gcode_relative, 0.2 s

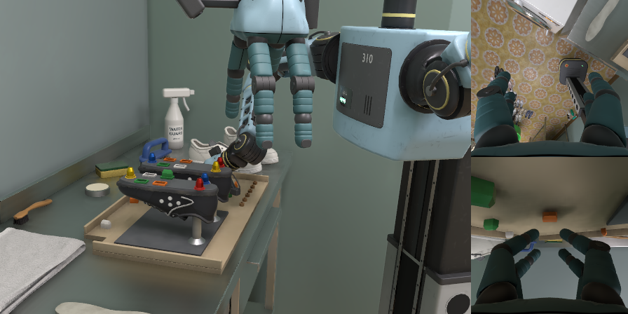R 368 -417 961, 50 -64 -59, 79 62 0, 29, tips 18 -23 131, 19 23 131, -19 23 131, -19 -23 131. L 430 388 1311, 0 0 -100, 0 -100 0, 112, tips 19 66 131, 19 -66 131, -19 -66 131, -19 66 131. Base. Camera 574 853 1413, -23 -93 -28, -97 23 3

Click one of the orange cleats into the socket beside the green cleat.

T1 G91 G1 X0.9 Y0.1 Z-5.5 A-0.2 B-0.1 C0.2 S29.5
